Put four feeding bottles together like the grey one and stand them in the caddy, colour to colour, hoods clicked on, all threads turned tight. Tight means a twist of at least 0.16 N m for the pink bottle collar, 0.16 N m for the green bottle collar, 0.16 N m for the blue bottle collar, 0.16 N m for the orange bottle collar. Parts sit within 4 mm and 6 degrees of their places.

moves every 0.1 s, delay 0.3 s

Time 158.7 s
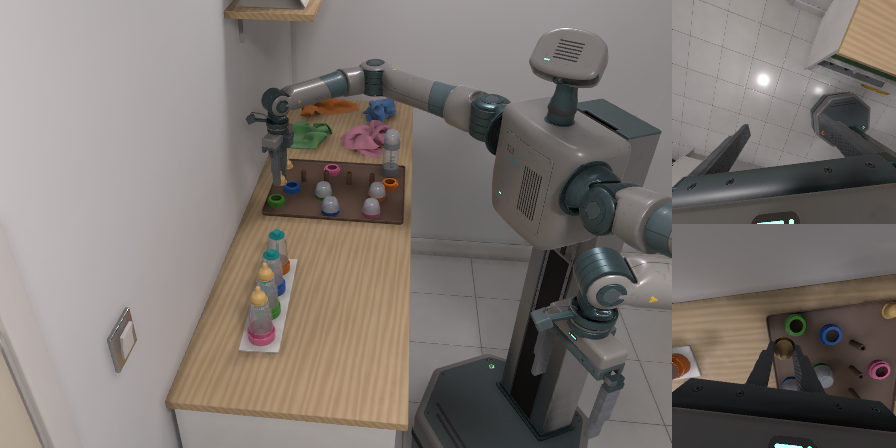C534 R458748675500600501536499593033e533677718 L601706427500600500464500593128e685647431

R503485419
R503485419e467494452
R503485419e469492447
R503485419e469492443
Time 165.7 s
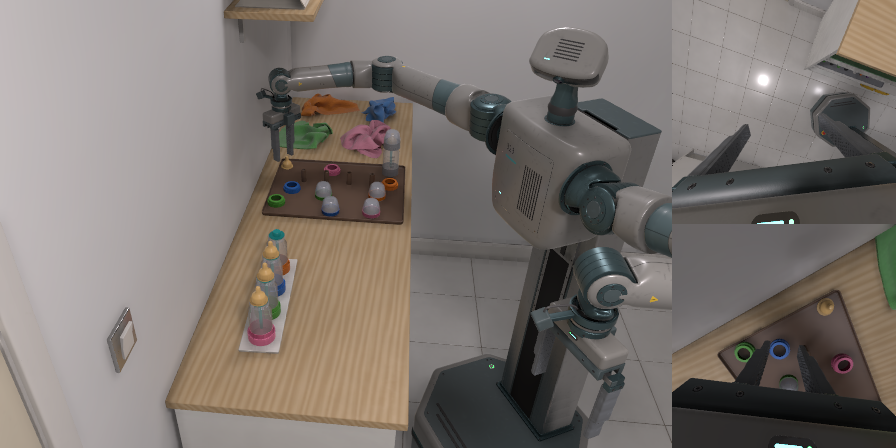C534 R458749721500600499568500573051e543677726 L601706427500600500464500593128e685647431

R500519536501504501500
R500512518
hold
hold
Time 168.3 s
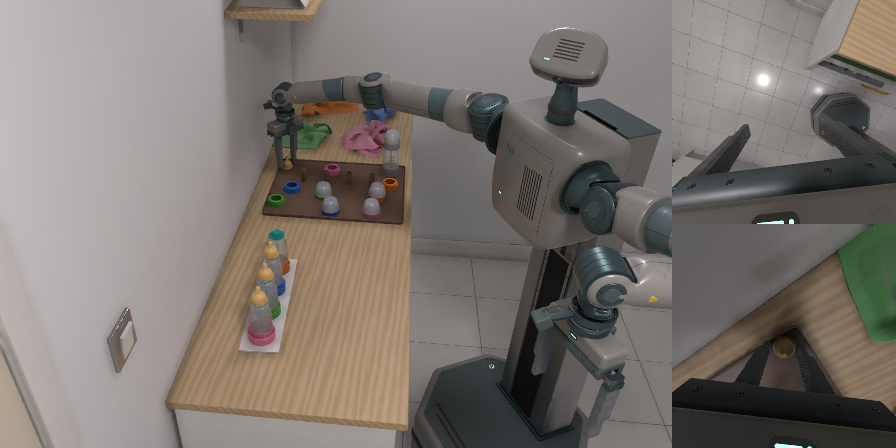C534 R457773750500600500574500567048e534688718 L601706427500600500464500593128e685647431

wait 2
R501489499e499492501
R501479495
R501469480
R502465463
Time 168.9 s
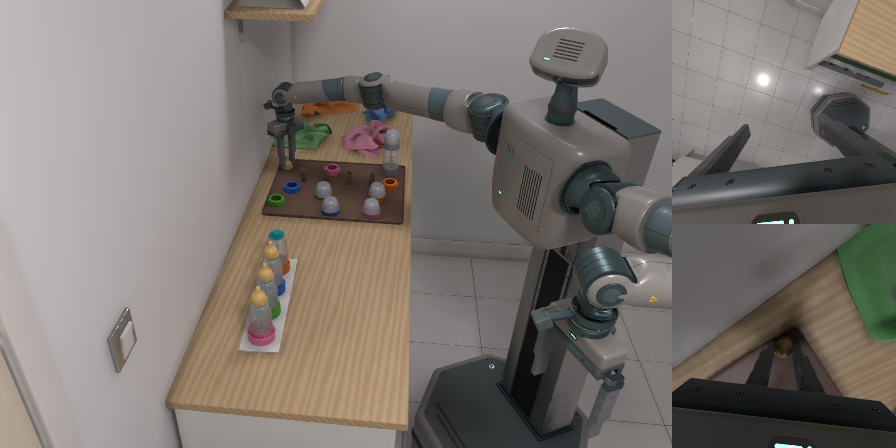C534 R458773750500600500575500567033e535688718 L601706427500600500464500593128e685647431

R503465446
R503468434
R503472426
R503476422
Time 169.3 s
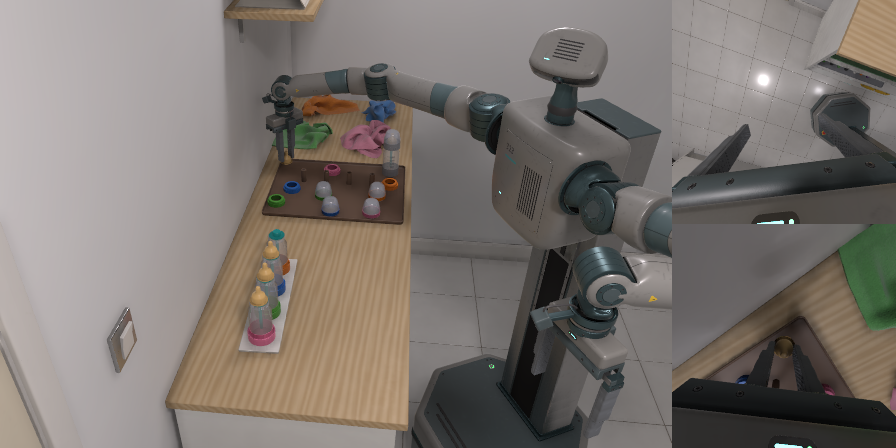C534 R458763742500600500575500567033e539682722 L601706427500600500464500593128e685647431

R503479420
R503481420
R503482419
R503482419e479495484
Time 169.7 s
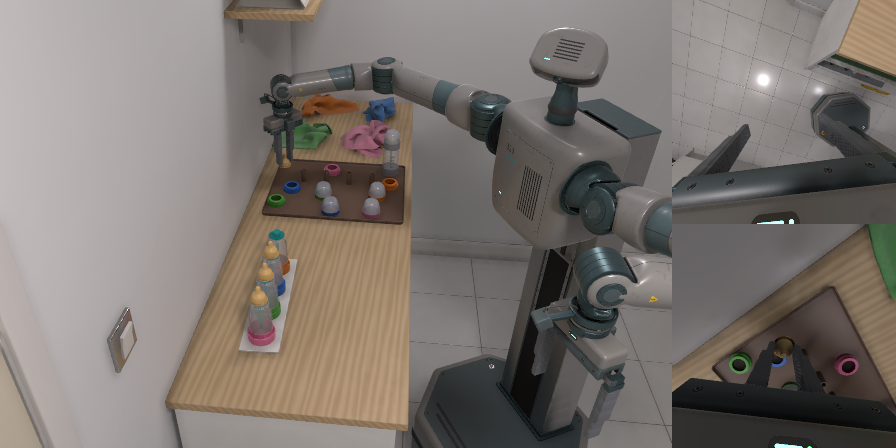C534 R458754717500600501575500567033e543678726 L601706427500600500464500593128e685647431

R503482419e476494480
R503482420
R504483421
R503483421
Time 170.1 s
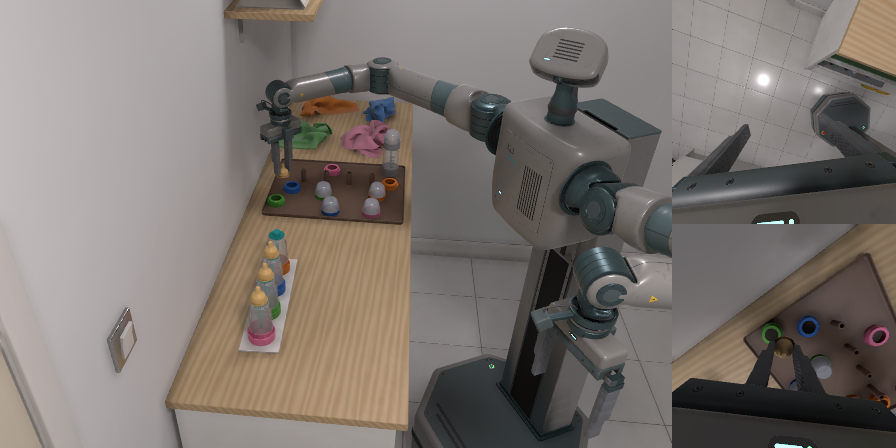C534 R459748689500600500575500566033e539677723 L601706427500600500464500593128e685647431

R503483421
R503483420
R503483420e467493456
R503483420e467491454
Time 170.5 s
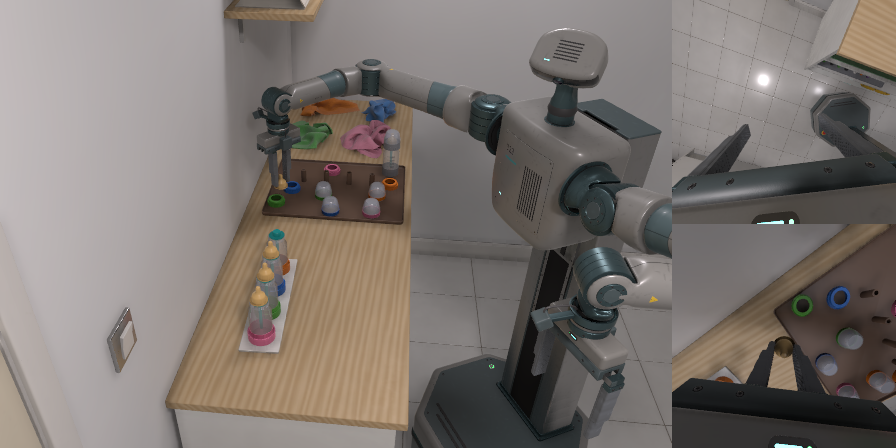C534 R460742662500600500575500566033e530675714 L601706427500600500464500593128e685647431

R503484421
R504486421
R504489422
R503492424
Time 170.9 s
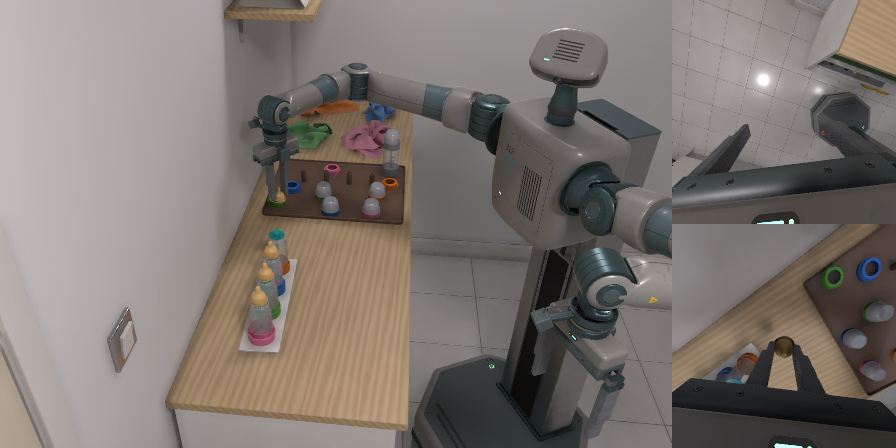C534 R461736634500600500575500566033e519673700 L601706427500600500464500593128e685647431

R502498437
R502505455
R502507476
hold
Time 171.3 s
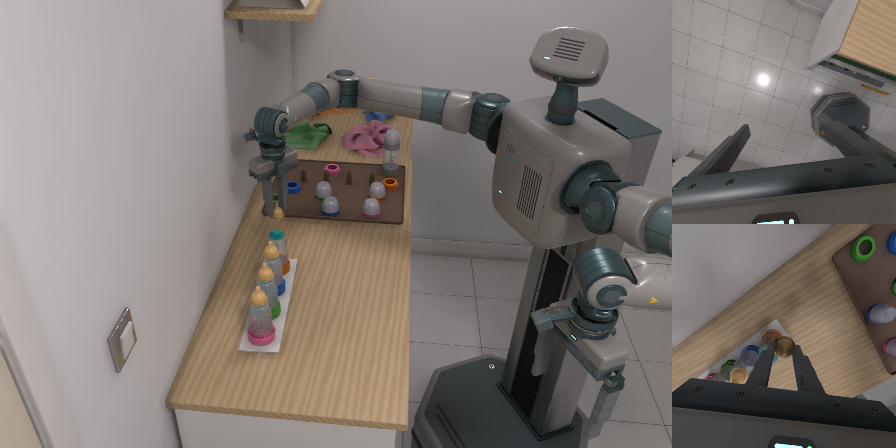C534 R462733607500600500575500567033e509672681 L601706427500600500464500593128e685647431

R501501498
hold
hold
hold
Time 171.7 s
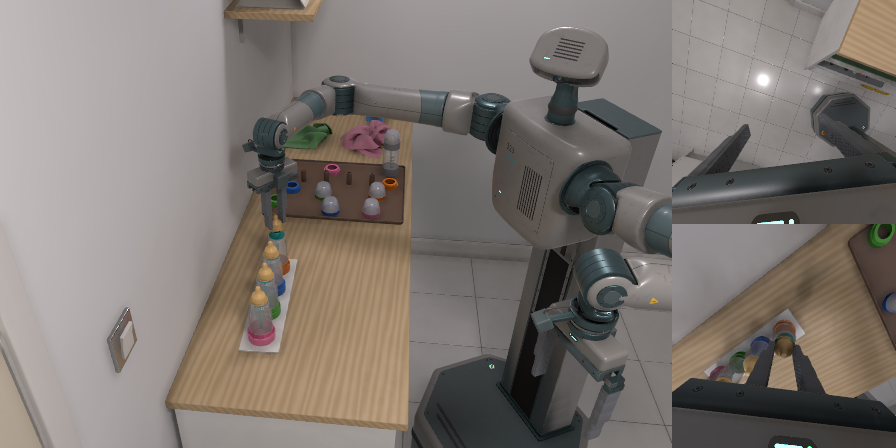C534 R462735598500600500575500566033e505673672 L601706427500600500464500593128e686647431

hold
hold
R501499504
R501500504
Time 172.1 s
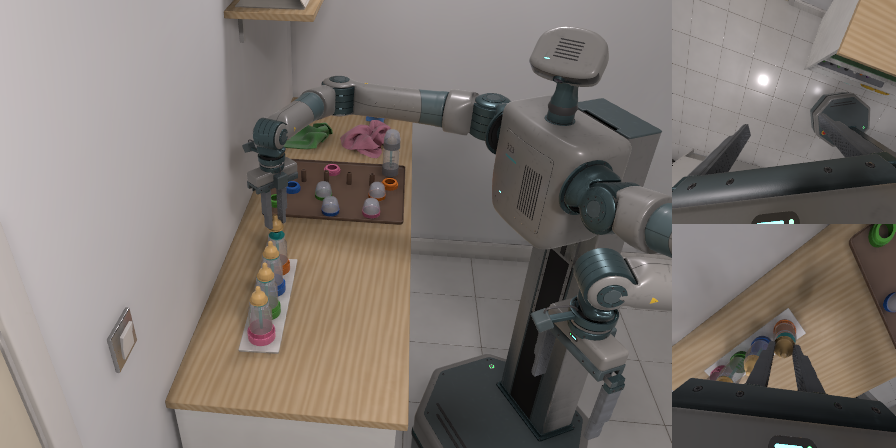C534 R462735598500600500575500567033e505673672 L601706427500600500464500593128e686647431

hold
hold
hold
hold
L500500501
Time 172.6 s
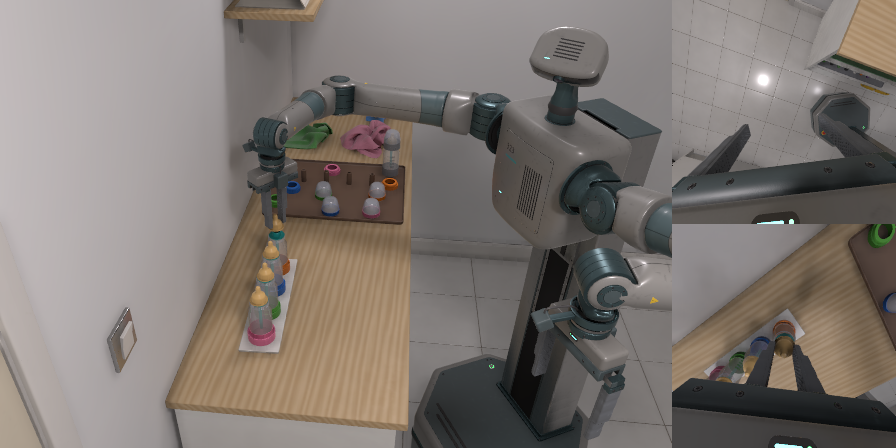C534 R462735599500600500575500567033e505673672 L601706427500600500464500593128e686647431

L498503499500500502500
L495508496500499504500
L490514494501499506500
L486520492501499507500
L481525490501499509500
L476530489501498511500
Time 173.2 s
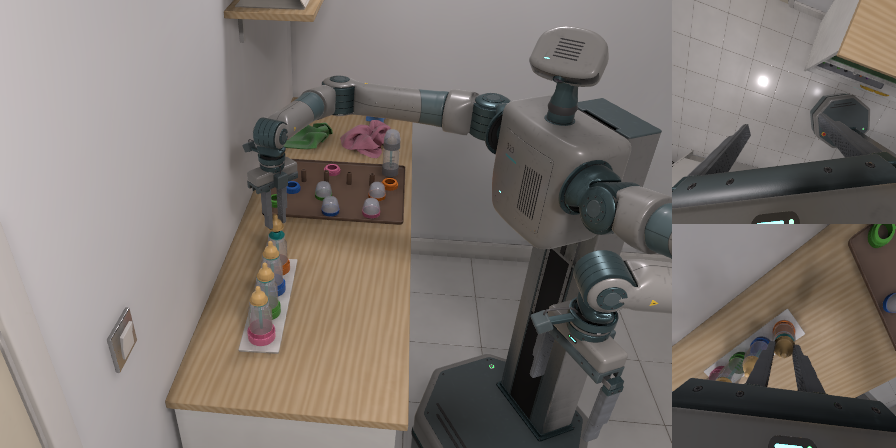C534 R462735599500600500575500567033e505673672 L600707426498600500464499593128e686649430

L470533488501498512500
L465537489500499514500e492543493
Re499496497 L458541491500500515500
L451543495500501516500
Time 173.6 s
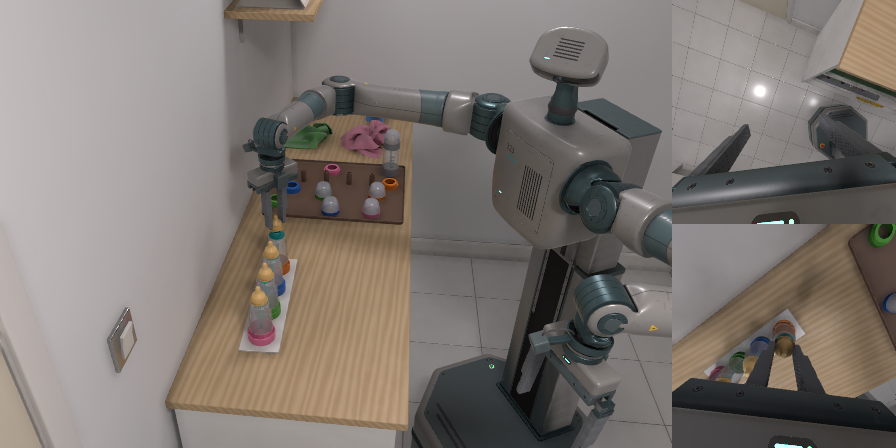C534 R462735599500600500575500567033e505673672 L593716422488599502463494593128e686658428

L444544499500501516500e477560494
L438544504499502517500e474561497
L431541511499504518500e467560499
R500499502 L425538518498505519500e461557501
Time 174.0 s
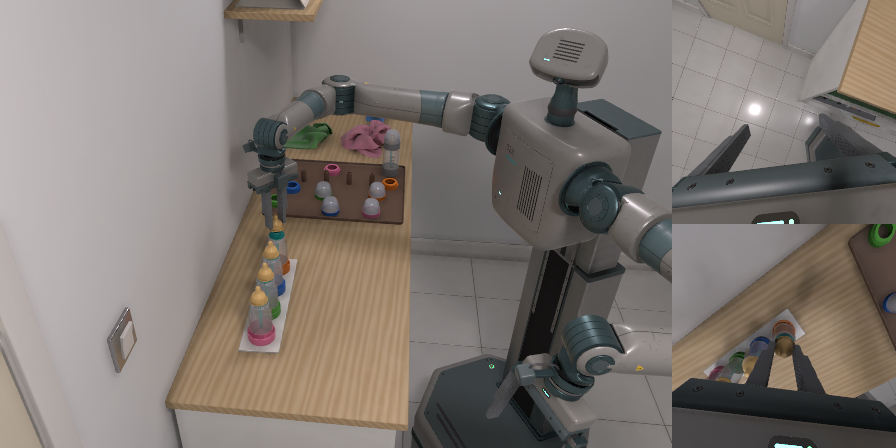C534 R463735599500600500575500567033e505672672 L579730418472596503464487592128e682673426

L420535527497507519500e457557504
L416529535496508519500e451552506
L414523543496509519500e447549509
L414516550495510519500e444544512
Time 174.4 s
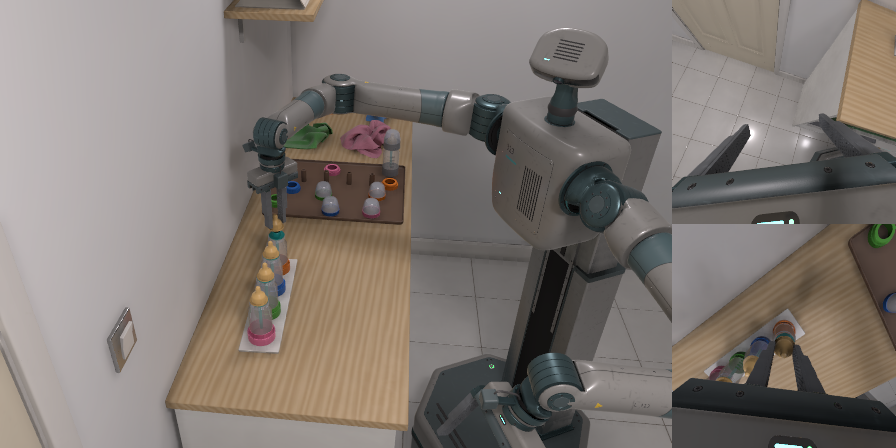C534 R462735599500600500575500567033e505672672 L556745420454589504471481594128e672693425

L415509557495512519500e442539514
L418502563494513519500e441533516
L423496567494513518500e441528517
L429491570494513518500e443523519
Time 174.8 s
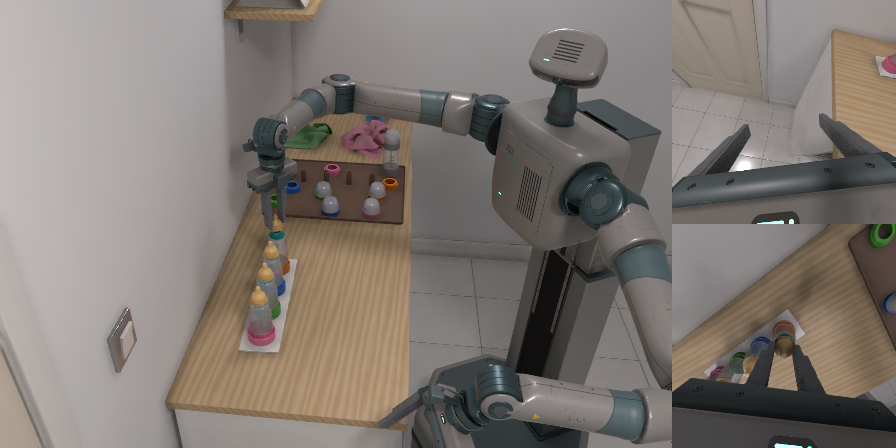C534 R462735599500600500575500567033e505672673 L527755433437577506485480597128e655710428

L436486571494513517500e446518519
L444484569495513516500e450515520
L452482565495512514500e454511519
L460482560495511513500e459508518
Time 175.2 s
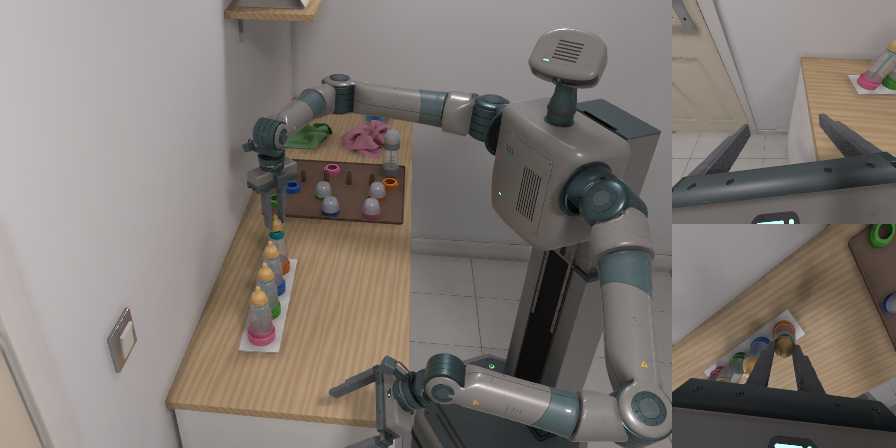C534 R462735599500600500575500567033e506672673 L500755454423563512503485599128e636720433

L468483553496509511500e465504515
L475486545497508509500e471502513
L482488535497506507500e477501511
L489491524498504505500e484501508
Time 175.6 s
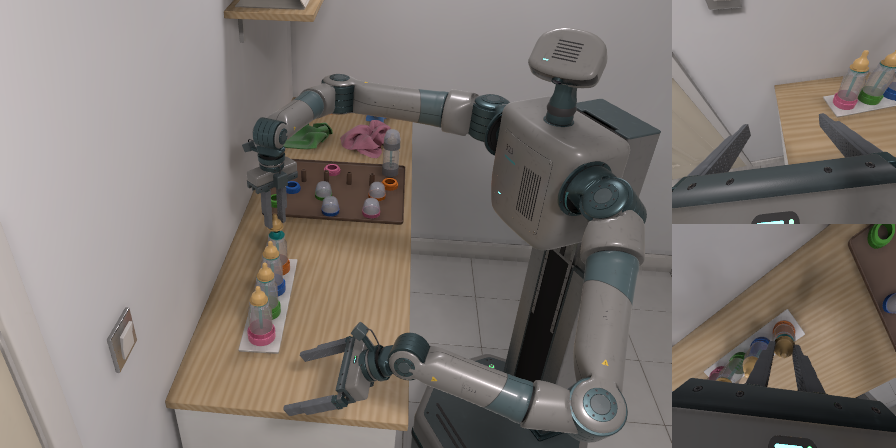C534 R462735599500600500575500567033e506671673 L482750477416550520520494598128e620724439

L495494513
hold
L501498502
hold
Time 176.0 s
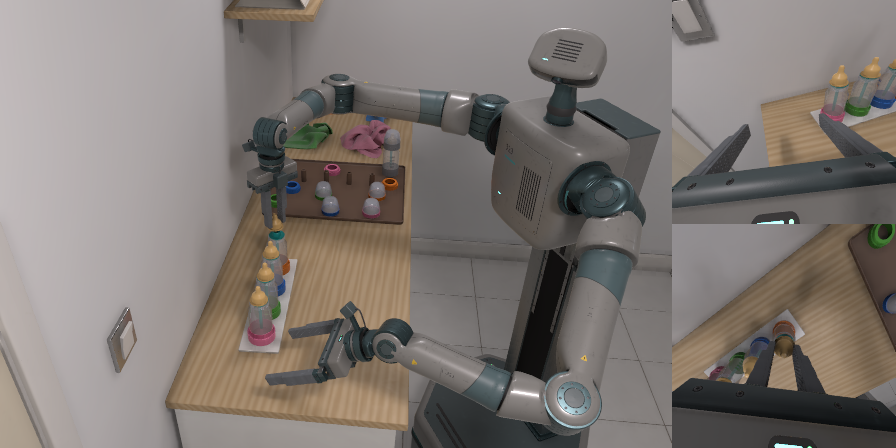C534 R462735599500600500575500567033e506671673 L474746490414543525528500596128e612725443

L501499501
hold
hold
hold
L502498500
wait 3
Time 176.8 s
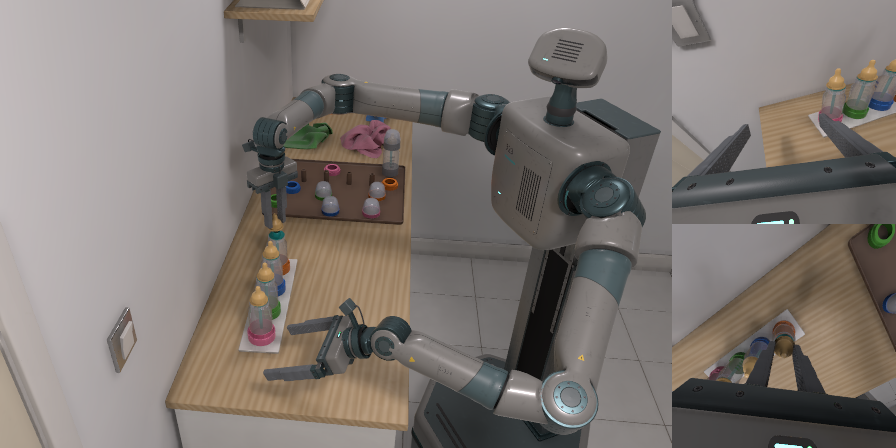C534 R462735599500600500575500567033e506671673 L473746491413543526528500596128e611725443

R502504500
R502510500
R502514500
R502515500
R502512500
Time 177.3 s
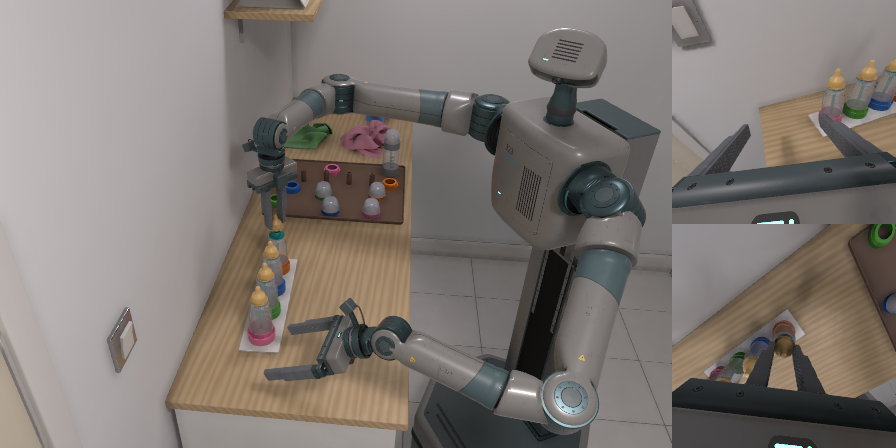C534 R462735599500600500575500567033e506672673 L473745491413543526528500596128e611725443

R502509501
hold
R501501500
hold
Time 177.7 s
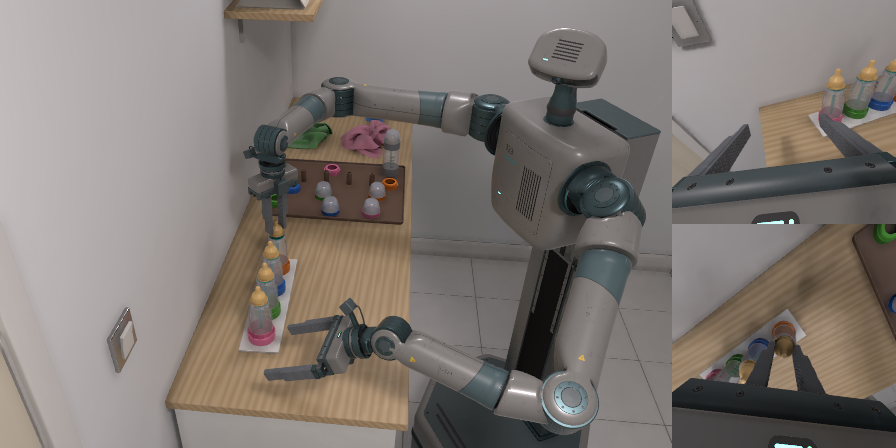C534 R463741599500600500575500567033e506674673 L473745491413543526528500596128e611725443

hold
R501500500500500500517
hold
hold
hold
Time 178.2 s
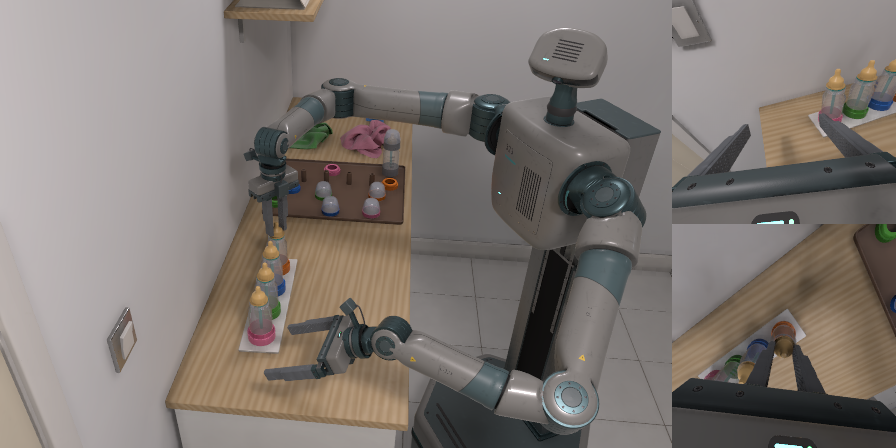C534 R463742599500600500575500567033e506675673 L473745491413543526528500596128e611725443

hold
hold
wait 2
R501499499
hold
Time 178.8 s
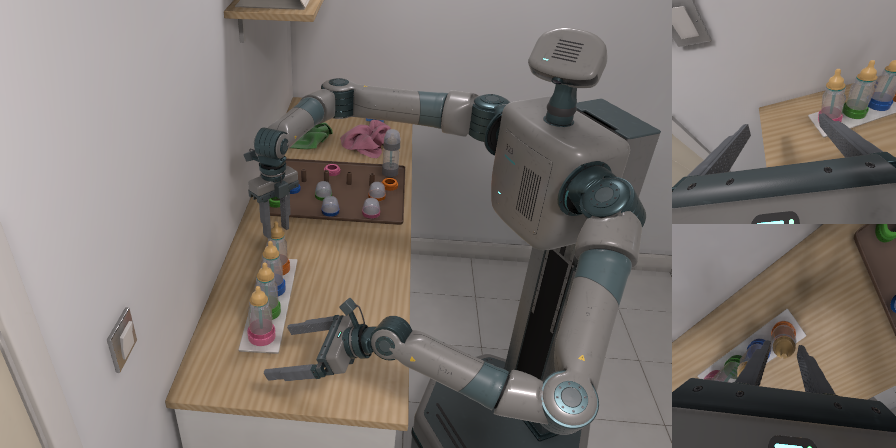C534 R463742599500600500575500567050e506675673 L473745491413543526528500596128e611725443

hold
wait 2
R501489500 L502500507500500500460
R503478502500502500518 L503501515500500500460
R510462511500503500500 L503504529500501501469
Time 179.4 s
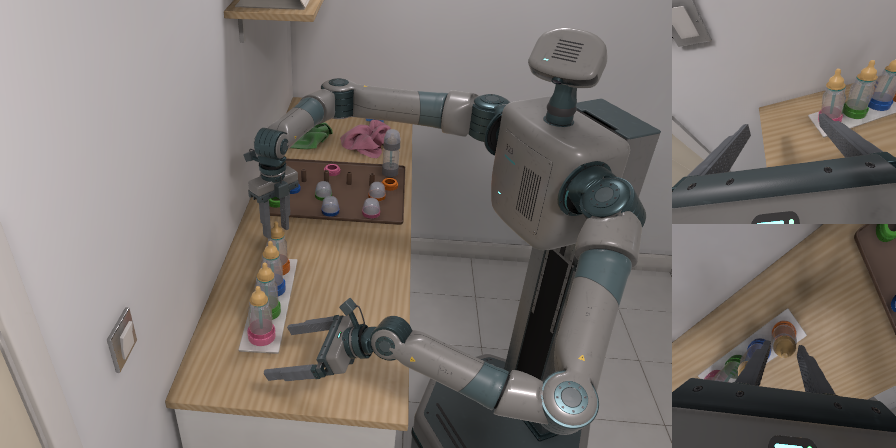C534 R463742598500600500575500567050e505675673 L473745491413543526528500596128e611725443

R519456525500505500500 L504505542
R531465542500505500500 L505508554500500500500
R541484555500506500500 L505509562
R547502563500506500500 L505509565
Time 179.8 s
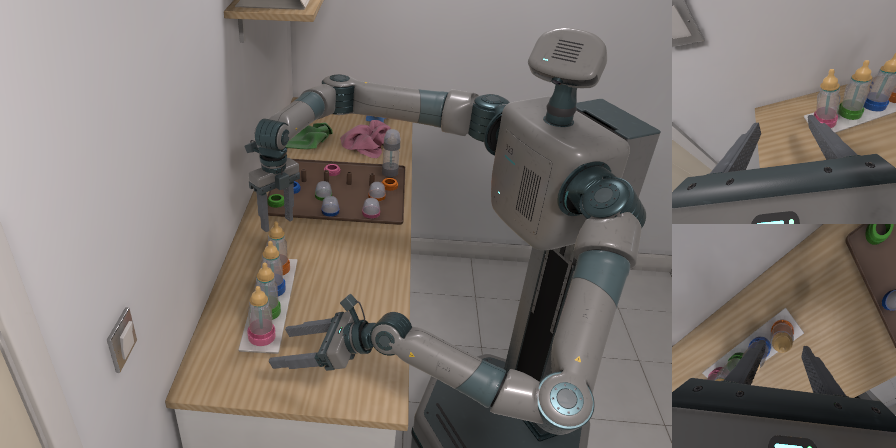C534 R464734600500600500576500565068e506672674 L474746497413542526529500596077e610727445

R549510565500506499500 L504509565
R550513565501506499500 L505510564
R551513565501506499500 L505510564
R551514565501506499500 L506510564e483525544
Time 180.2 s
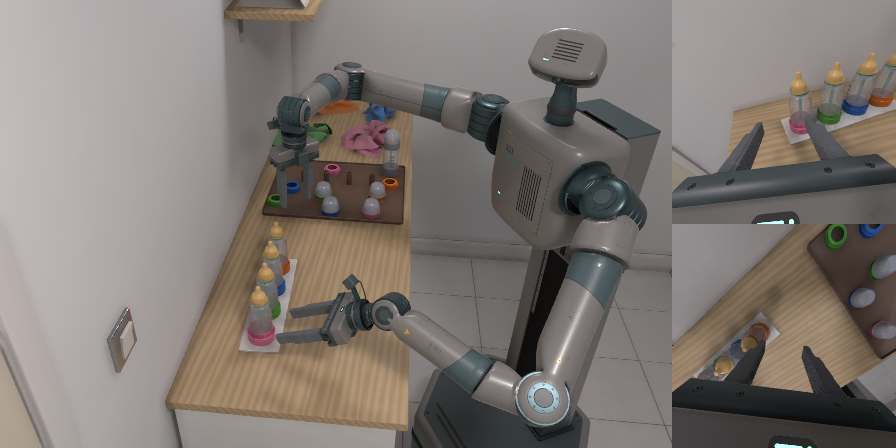C534 R477729619499600499580501559068e514669692 L475750518413543526529500596076e605738455

R551514565500506499500 L506510564
R550514565500506499500 L505509564
R550513564500506499500 L505510564
R550513564500506499500 L505510564
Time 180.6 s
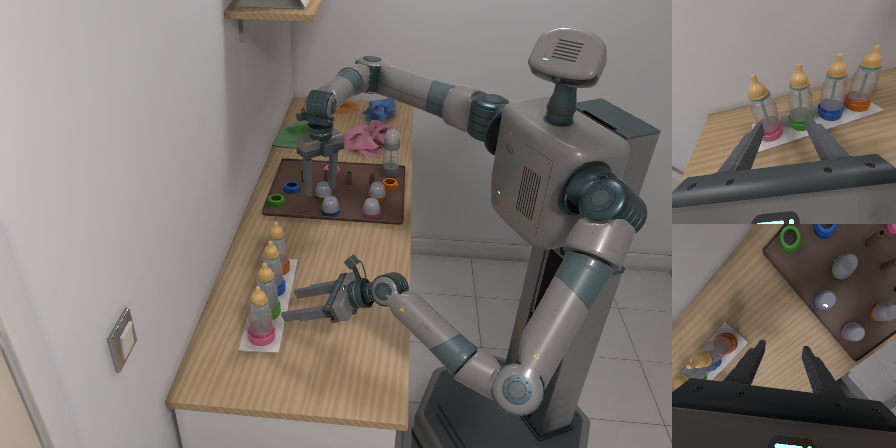C534 R494733641499600500584501554068e530673714 L476754540413543526529500596076e599748470

R550513564501506499500 L506510563
R551513564501506499500e582501536 L506510563e490515552
R550513564501505499500 L506510563e490512552
R550514563500505500500 L505509560
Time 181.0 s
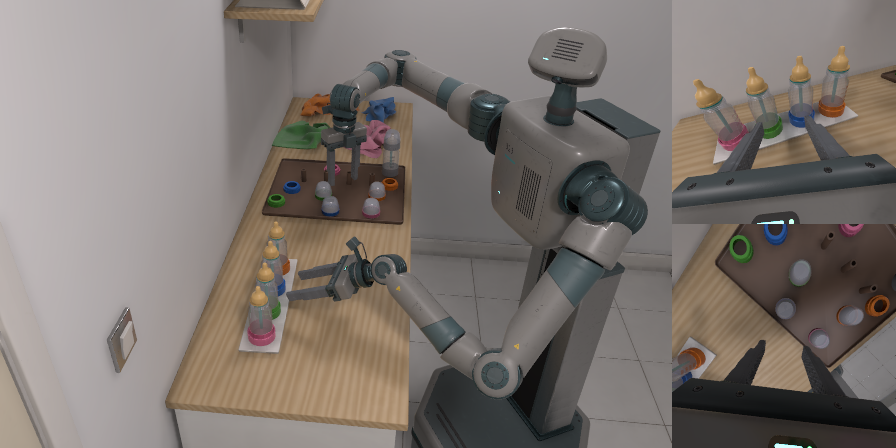C534 R510738664499600499588501547068e554674733 L477757562413543526529500596076e594756487

R549515563500506500500 L505508555
R550516563500506500500 L504506542
R549519562501506500500e586498504 L503504528
R547523559501506499500e579499499 L502502513
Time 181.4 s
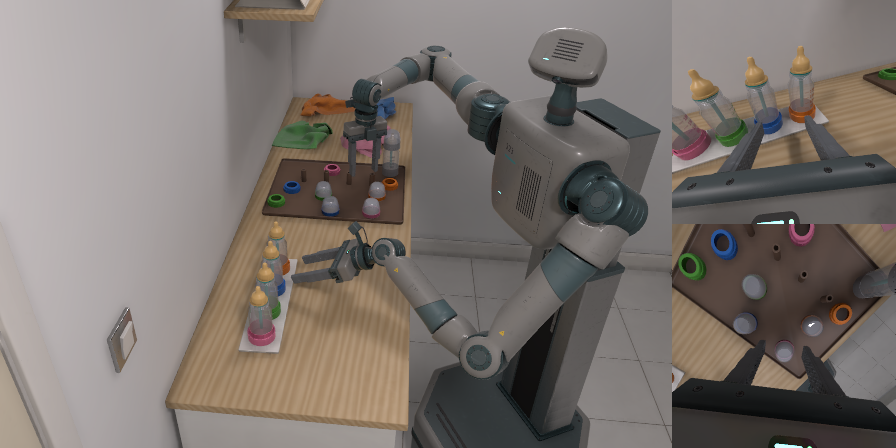C534 R527744686500600500591501542068e584675745 L478761584413543526528500596076e591761505

R542528553501506500500e568500495 L502500505
R532528540500505500500e547501494
R520525525501504500500
R509516512
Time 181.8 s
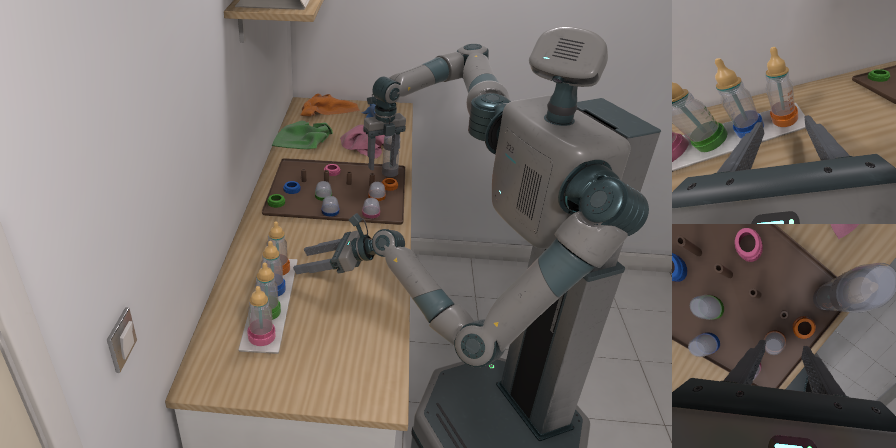C534 R543751708500600500594500535068e614674748 L479763594413543526528500596076e591762516

R504507504
hold
R502499499500500500500
hold
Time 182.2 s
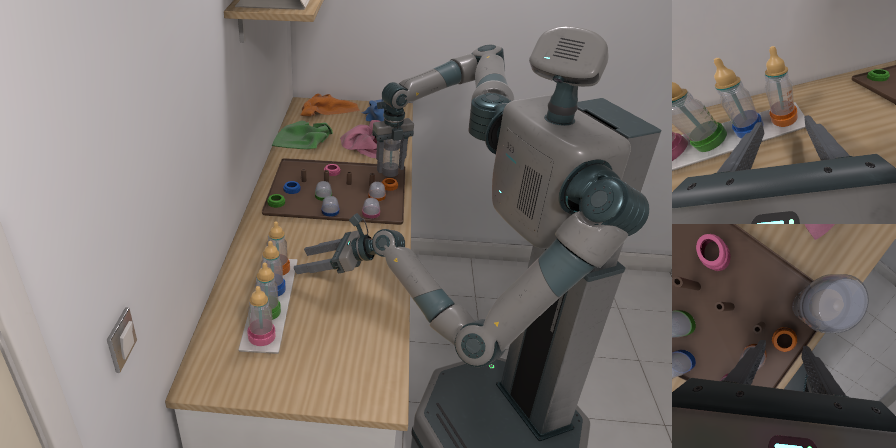C534 R549759716500600500595500531068e627674746 L479763594413543526528500596076e591762516

hold
hold
hold
R500498499 L501499499
hold
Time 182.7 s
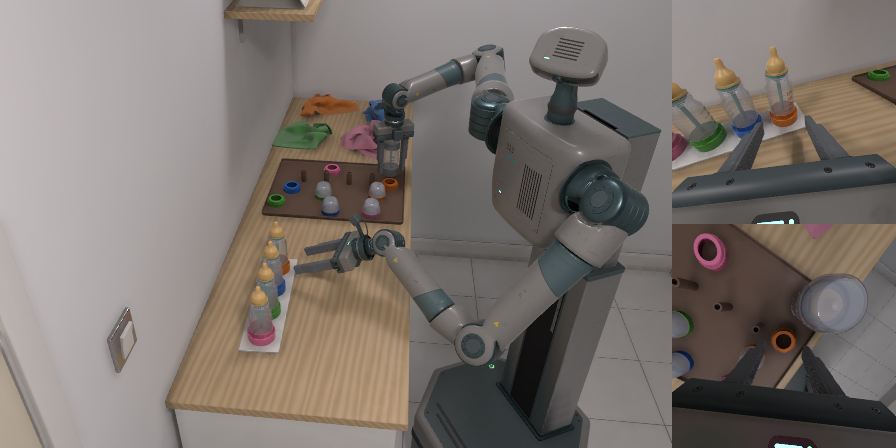C534 R550759716500600500595500531068e627674746 L479763594413543526529500596076e591762516

hold
R501499499
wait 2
R501505499 L491499502
R501513499 L479499506
R501523499 L464498511
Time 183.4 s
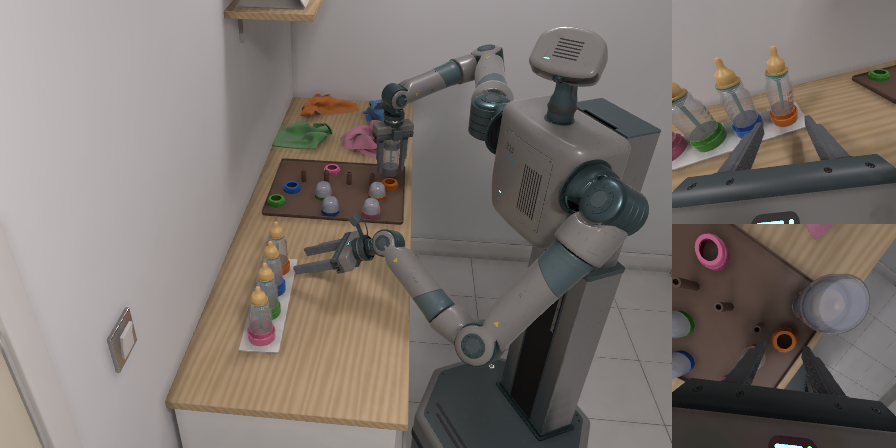C534 R549759716500600500595500531068e627674746 L479763594413543526529500596076e591762516

R501530500e492507501 L455498514e482487515
R502528500e493508501 L456498514e469478520
R502521499 L464498511
R502511499 L478497507
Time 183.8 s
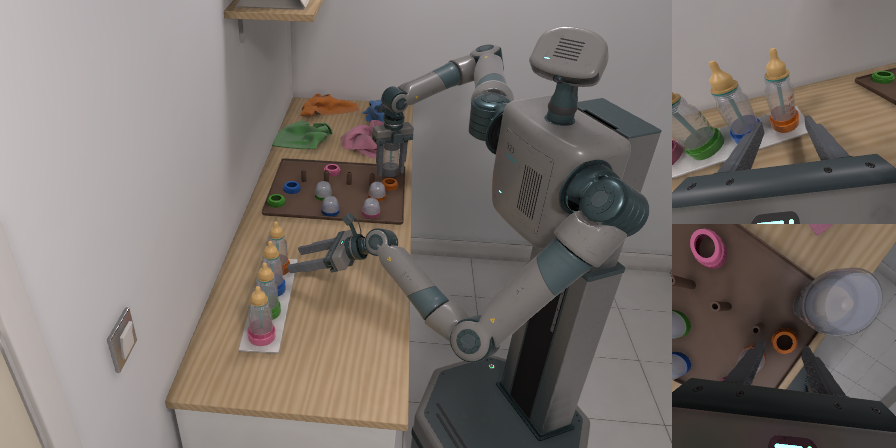C534 R549763716500600500595500531068e626674746 L473763595413543526528500596076e587760519

hold
hold
R502499499500500500479
hold
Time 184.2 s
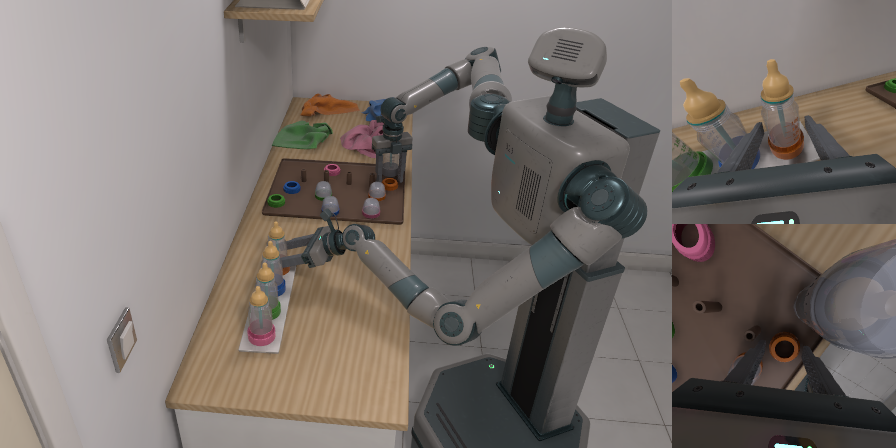C534 R549772716500600500595500531068e624676747 L459763600413543526529500596076e578753525

hold
hold
hold
hold
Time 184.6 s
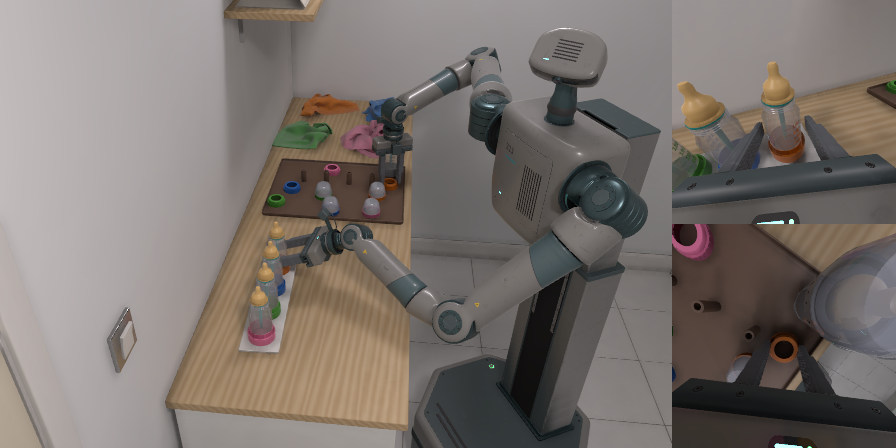C534 R550772716500600500595500531051e624676747 L459763600413543526529500596076e577753525

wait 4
R502490500500495500500 L501498499500500501492
R501478499500490500500 L501498499500500501489
R496458493500484500500e501492500 Le500499501
R489445483500479500500e492492501 L502499499500500500496e500499501
R478444468500475500500e470495503
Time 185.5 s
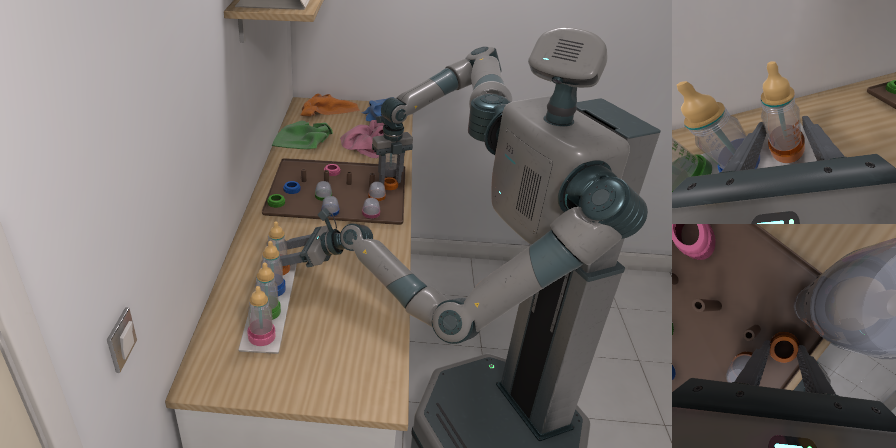C534 R550771716500600500594500533051e624676747 L459763600413542526529500596065e577753525

R467452454500474500500e446499505 L501500500500500500497
R459464442500474500500e426501503
R454473437500474500500e413502499 L500499500500500500495
R453479434500473500500e407503492
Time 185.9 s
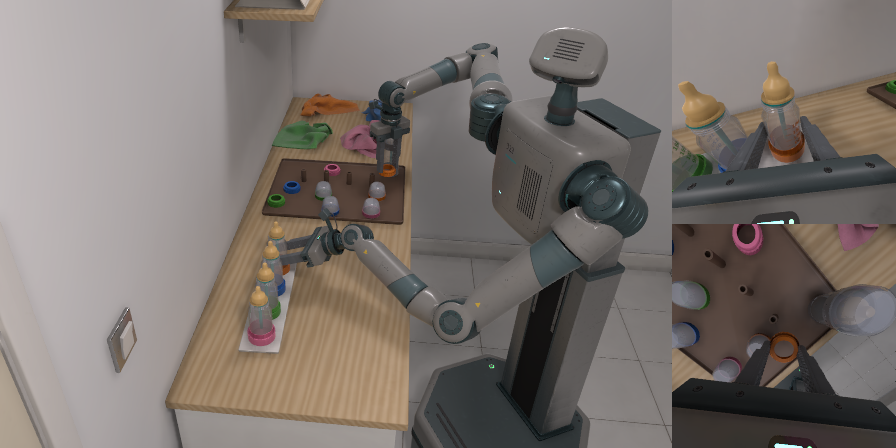C534 R545754710500600500583500555051e622673747 L459763600413542526528500596058e578753525

R453481434500473500500e406504486 L502499499500500500495
R453482433500474500500
R453483434499474501500
R453484434499474500500
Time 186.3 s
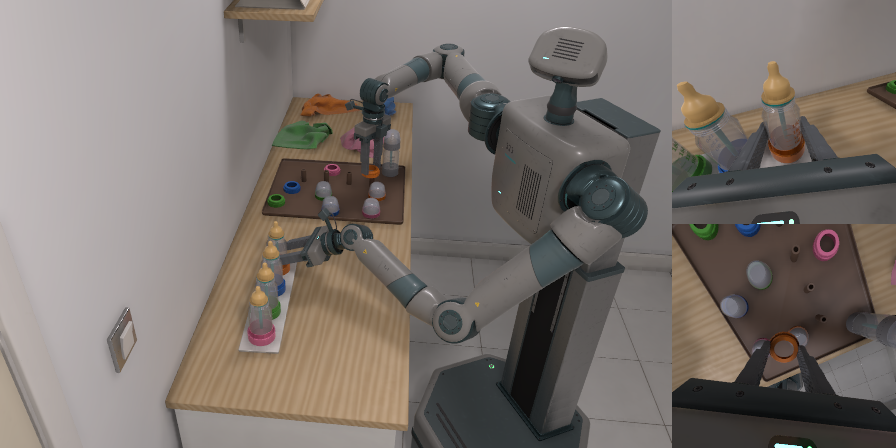C534 R529744688500600501562499579051e594673747 L459763600413542526528500596057e578753525

R453483434499474501500
R453483434500474501500
R453483433500474501500e426496449 Le499499500
R454483434500474501500e432494445
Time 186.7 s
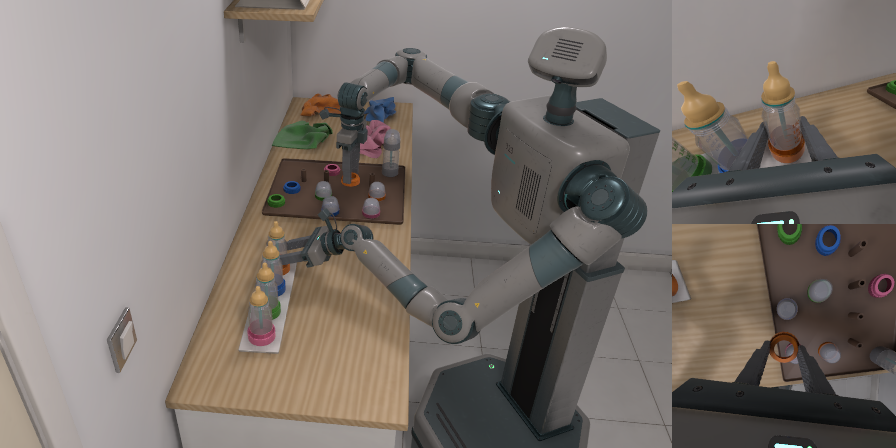C534 R512739666501600500534500594051e563674738 L459763600413542526528500596057e578753525

R453482434500474501500e437493441
R453483435500474501500e443494439
R453483434500474501500e448493436
R453484434499474501500e454493435
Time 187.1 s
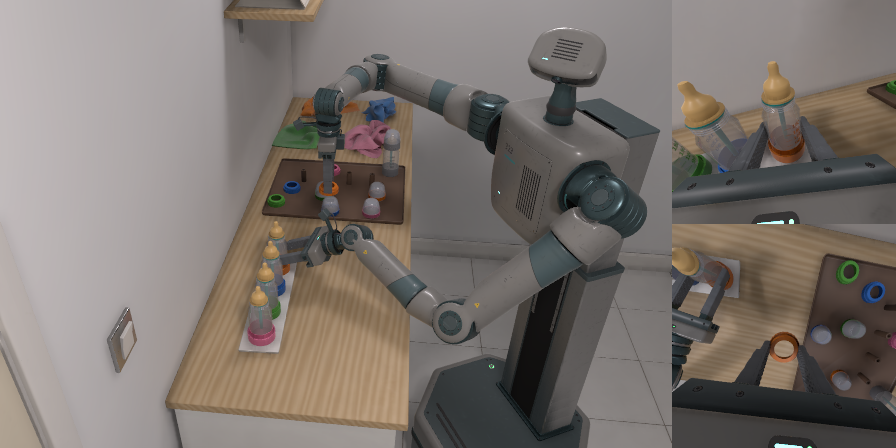C534 R496734643501600500504500600051e536673721 L459763600413542526528500596057e578753525

R453485434499474501500e458492431
R454488436500474501500
R457493439500475501500
R466502453500479502500
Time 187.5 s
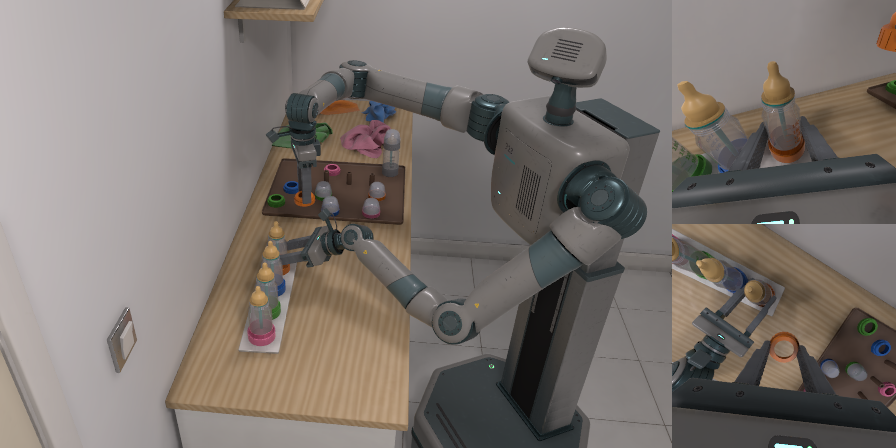C534 R479728620501600500472500596051e518671699 L459763600413542526528500596057e578753525

R477508468499483502500
R489508485
hold
R500501499500499500500
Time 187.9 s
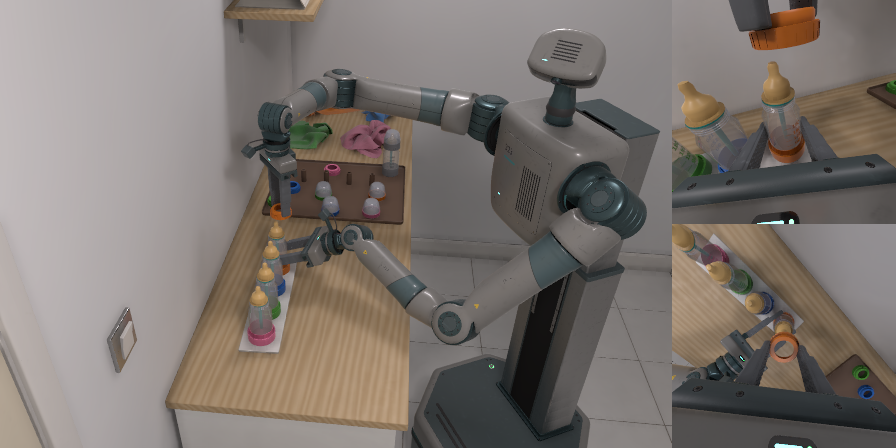C534 R465727601501600501447500585051e507669676 L459763600413542526529500596057e578753525

hold
hold
hold
R501507501500490501500
